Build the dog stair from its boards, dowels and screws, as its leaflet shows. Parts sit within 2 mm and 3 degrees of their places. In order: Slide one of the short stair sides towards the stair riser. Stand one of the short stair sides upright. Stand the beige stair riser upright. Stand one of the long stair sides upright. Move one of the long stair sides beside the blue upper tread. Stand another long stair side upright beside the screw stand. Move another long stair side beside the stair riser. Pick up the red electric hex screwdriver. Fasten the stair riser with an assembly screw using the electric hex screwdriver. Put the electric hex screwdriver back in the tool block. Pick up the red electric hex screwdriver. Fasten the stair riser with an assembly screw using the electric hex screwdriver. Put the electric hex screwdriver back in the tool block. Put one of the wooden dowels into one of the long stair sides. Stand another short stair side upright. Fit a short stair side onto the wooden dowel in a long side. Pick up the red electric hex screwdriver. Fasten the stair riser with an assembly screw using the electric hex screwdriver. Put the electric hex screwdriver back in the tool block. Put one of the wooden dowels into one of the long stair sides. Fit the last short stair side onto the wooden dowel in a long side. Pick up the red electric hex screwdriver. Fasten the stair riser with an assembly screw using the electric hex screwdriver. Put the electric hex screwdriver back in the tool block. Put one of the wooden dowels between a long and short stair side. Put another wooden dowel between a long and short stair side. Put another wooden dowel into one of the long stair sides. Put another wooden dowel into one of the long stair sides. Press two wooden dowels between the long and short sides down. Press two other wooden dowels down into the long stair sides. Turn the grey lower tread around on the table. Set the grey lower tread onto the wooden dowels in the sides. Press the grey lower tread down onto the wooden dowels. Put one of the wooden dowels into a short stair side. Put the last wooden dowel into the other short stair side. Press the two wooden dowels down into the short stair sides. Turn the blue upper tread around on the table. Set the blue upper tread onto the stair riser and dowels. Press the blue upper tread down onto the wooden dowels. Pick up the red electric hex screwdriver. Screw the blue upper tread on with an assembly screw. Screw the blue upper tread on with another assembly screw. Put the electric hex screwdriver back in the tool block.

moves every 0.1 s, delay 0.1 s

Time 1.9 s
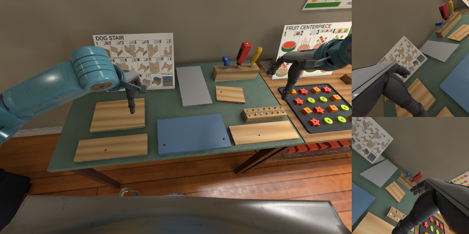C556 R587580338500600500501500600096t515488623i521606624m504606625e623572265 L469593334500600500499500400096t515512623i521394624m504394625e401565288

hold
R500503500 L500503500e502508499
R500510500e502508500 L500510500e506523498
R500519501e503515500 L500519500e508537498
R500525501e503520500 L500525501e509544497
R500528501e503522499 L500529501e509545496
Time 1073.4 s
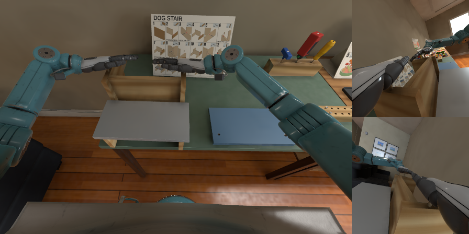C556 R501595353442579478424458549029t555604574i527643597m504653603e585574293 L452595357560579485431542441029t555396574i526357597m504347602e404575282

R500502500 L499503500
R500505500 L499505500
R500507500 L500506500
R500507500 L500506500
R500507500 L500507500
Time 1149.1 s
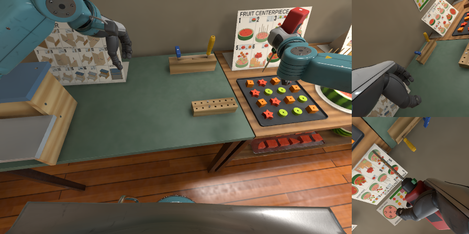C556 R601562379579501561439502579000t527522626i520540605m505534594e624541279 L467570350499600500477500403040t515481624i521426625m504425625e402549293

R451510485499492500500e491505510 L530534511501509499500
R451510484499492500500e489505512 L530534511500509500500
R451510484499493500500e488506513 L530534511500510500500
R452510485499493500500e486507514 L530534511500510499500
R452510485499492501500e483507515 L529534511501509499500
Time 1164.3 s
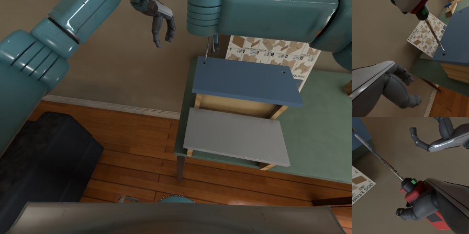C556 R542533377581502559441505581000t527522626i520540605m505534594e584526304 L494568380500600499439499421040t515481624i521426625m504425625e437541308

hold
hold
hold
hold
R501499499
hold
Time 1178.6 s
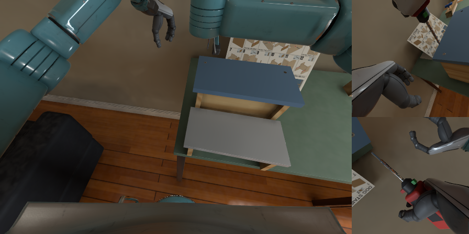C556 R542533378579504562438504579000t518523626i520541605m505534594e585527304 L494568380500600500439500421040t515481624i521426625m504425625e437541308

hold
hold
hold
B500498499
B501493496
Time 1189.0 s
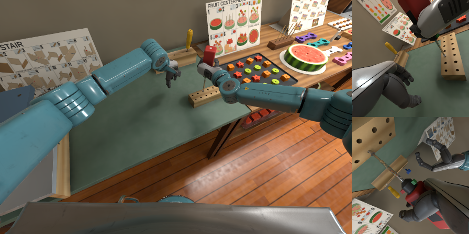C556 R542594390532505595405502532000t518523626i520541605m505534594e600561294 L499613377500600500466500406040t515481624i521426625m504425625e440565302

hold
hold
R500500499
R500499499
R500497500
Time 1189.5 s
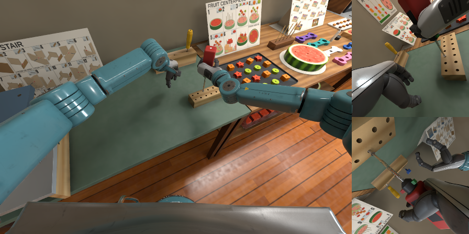C556 R542594390532505595405502532000t518523626i520541605m505534594e600561293 L499613377500600500466500406040t515481624i521426625m504425625e440565302

R500494500
R500490500
R500487500
R500485500
R500484501
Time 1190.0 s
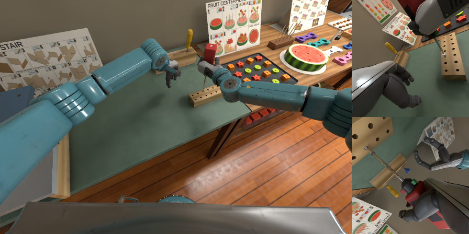C556 R542590390532504595405502532000t518523626i520541605m505534594e602559294 L499613377500600500466500406040t515481624i521426625m504425625e440565302

R500482501
R500480500
R500481500
R500482500
R501487500
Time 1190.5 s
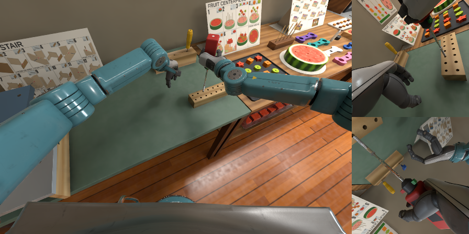C556 R542582390532504595405502532000t518523626i520541605m505534594e603555294 L499613377500600500466500406040t515481624i521426625m504425625e440565302

R500490500
R500495500
hold
hold
R508491497500503500500 L491492494500498500500
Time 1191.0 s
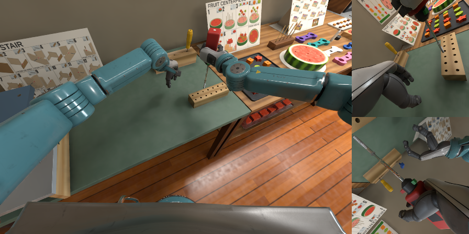C556 R542578390532504595405502532000t518523626i520541605m505534594e604552294 L499613377500600500466500406040t515481624i521426625m504425625e440565302

R517481494500505500500e511485497 L481483487500497500500
R523473491499507500500e516479494 L471475481500495500500
R526470490499508500500e517479492 L467471477500494500500
R530467490500509500500e518480490 L463468476500493500500
R532466490500510500500e517481489 L462467475499493500500
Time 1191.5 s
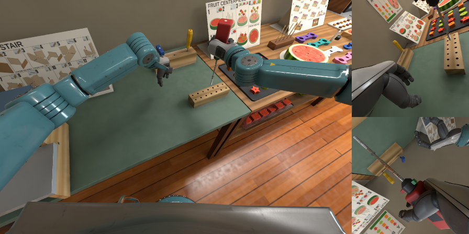C556 R551568387541504591409503541000t518523626i520541605m505534594e610545292 L489604370500600501472501404040t515481624i521426625m504425625e426565300

R532465490499510500500e516480488 L462466475499493500500
R532463489499510501500e514479488 L462465475499494500500
R532464489500510501500e514480487 L462466475499494500500
R532464490500510500500 L462466475499493500500
R531466490500510500500 L462467475499493501500
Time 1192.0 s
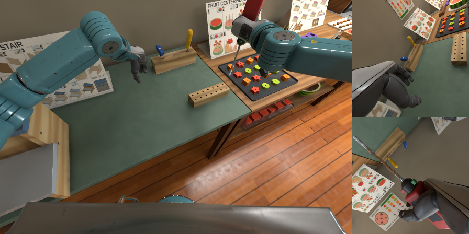C556 R569550381556504583417502556000t518523626i520541605m505534594e619535285 L470587357501600501484501401040t515481624i521426625m504425625e407560293

R529466490500509500500 L463467475499493501500
R527470491500508500500 L466469477499494500500
R524472492500508500500 L470473480499495500500
R520478494499507501500 L475478484500495500500e482485487
R515482495499505501500 L480483488500496500500
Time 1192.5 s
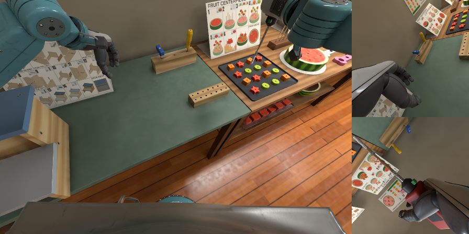C556 R585533376569503573427503569000t518523626i520541605m505534594e625528278 L451570344500600501496501400040t515481624i521426625m504425625e391551284

R509489497 L489490493
R504496499500501500500 L496496497
hold
hold
hold
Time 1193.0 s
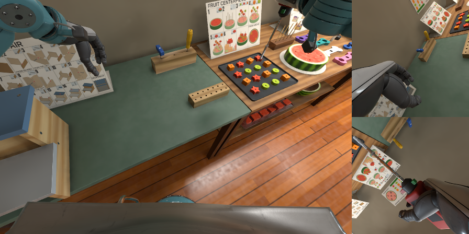C556 R589529375571504570430503571000t518523626i520541605m505534594e625527277 L447566341500600501499501400040t515481624i521426625m504425625e389549282

B500503502
B498510508
B496520516
L497500499500500500500 B494531524
B493541531
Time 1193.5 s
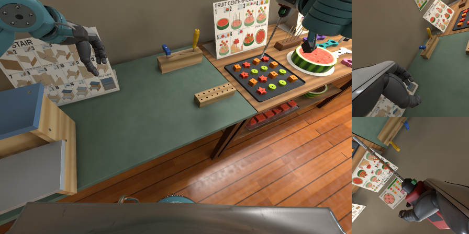C556 R588530375571504570430503571000t518523626i520541605m505534594e627527276 L446566341500600501499501400040t515481624i521426625m504425625e391549283

B491549537
B489555543
B488560547
B487563549
B486565551
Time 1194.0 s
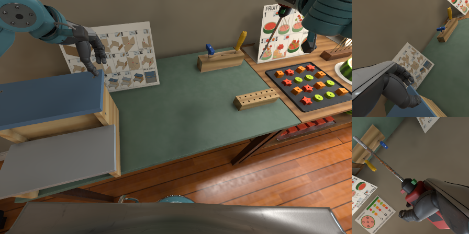C556 R588530375571504570430503571000t518523626i520541605m505534594e625527277 L447566341500600501499501400040t515481624i521426625m504425625e389549282

B486565551
B487563549
B488559546
L501500500 B489554542
B491547537
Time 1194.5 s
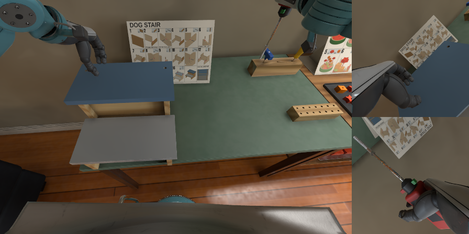C556 R588529375571504570430503571000t518523626i520541605m505534594e630527275 L447566341500600501499501400040t515481624i521426625m504425625e394549284

B493539531
B495529523
B496519515
B498509507
R502500499
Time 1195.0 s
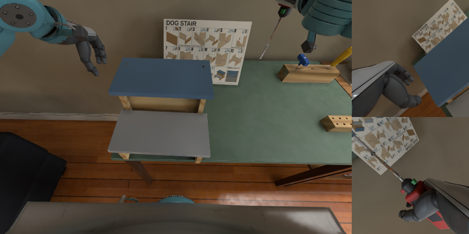C556 R588529375571504570430503571000t518523626i520541605m505534594e627527277 L447566342500600501499501400040t515481624i521426625m504425625e391549282

hold
hold
hold
hold
hold
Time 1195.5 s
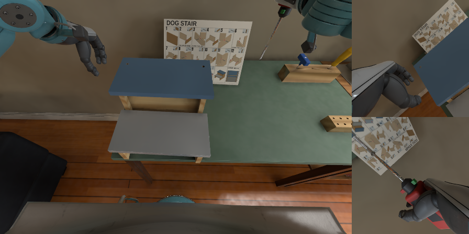C556 R588529375571504570430503571000t518523626i520541605m505534594e626527277 L447566342500600501499501400040t515481624i521426625m504425625e390549282

hold
R487496499 L511500508500505500500
R472493499 L522501518500511500500
R460491500 L531502526500515500500
R455490500 L536502530500517500500
R451488498e469487527 L539501531500519500500
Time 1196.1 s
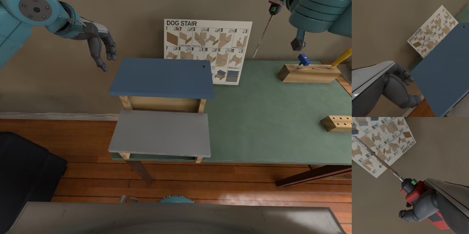C556 R579528374571504570430503571000t518523626i520541605m505534594e620525282 L454567348500600500486500401040t515481624i521426625m504425625e395550288

R450488498e464487527 L540501532501519500500
R450489498e463489525 L540501532501519500500
R450490499500500501500e460488523 L540501532501519499500
R451494499 L540502532501519499500
R455500499 L539501532501519500500
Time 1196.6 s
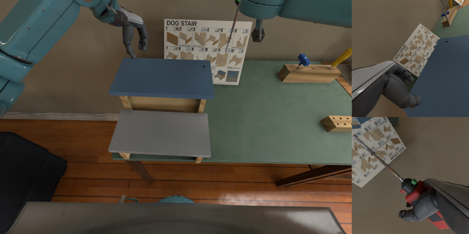C556 R553522374571504570430503571000t518523626i520541605m505534594e602520296 L475567365500600499453499411040t515481624i521426625m504425625e413549300

R469515498499500501500 L536501529501517500500
R486527499 L532501524501515500500
R496528500 L526501519501512500500
R499522500 L519500515501509500500
R500511499 L510500509
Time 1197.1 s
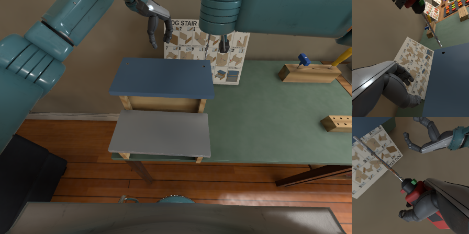C556 R540530373571505570430502571000t518523626i520541605m505534594e590523302 L492568378499600499430499428040t515481624i521426625m504425625e435542307

R500504499
hold
hold
hold
hold
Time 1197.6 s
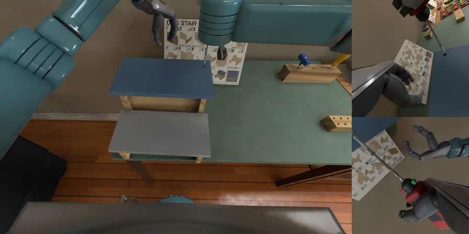C556 R539533373571505570430502571000t518523626i520541605m505534594e591525302 L495568381500600500427500431040t515481624i521426625m504425625e440541308

hold
R501499500
hold
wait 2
R499503500
R498507500
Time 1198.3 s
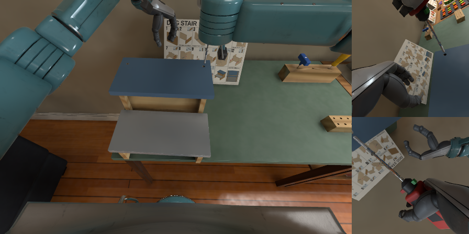C556 R540533373571505570430502571000t518523626i520541605m505534594e591525302 L495568381500600500428500431040t515481624i521426625m504425625e440541308

hold
R500502499e499498500
Re499497500
hold
R500499500
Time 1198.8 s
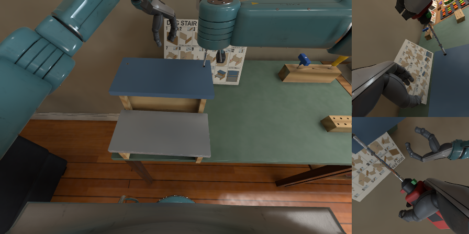C556 R539535373571504570430502571000t518523626i520541605m505534594e590525302 L495568381500600500428500431040t515481624i521426625m504425625e440541308

R500499500
R500502500
R500504500
R500505500
R500505500
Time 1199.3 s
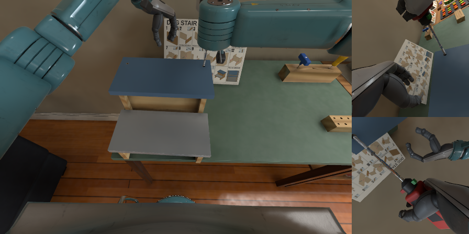C556 R539536373571505570430502571000t518523626i520541605m505534594e590525302 L495568381500600500428500431040t515481624i521426625m504425625e440541308

R500505500
R500504500
R500504499
R500503499
hold
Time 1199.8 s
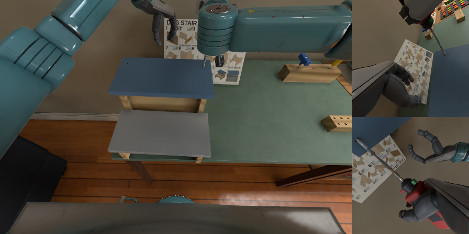C556 R539539373571505570430502571000t518523626i520541605m505534594e590527302 L495568381500600500428500431040t515481624i521426625m504425625e440541308

hold
hold
R500501500
R500503500
R499506500
